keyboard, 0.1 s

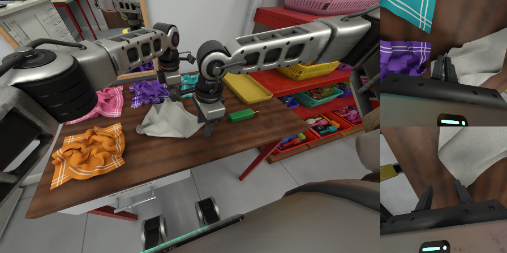R 46 321 269, 0 100 0, -32 0 95, 50. L -68 321 422, 0 100 0, 32 0 -95, 6. Base. Head -17 50. Camera 1099, 0 77 64, 100 0 0

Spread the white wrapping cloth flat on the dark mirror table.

R> w2 q1 L> l1
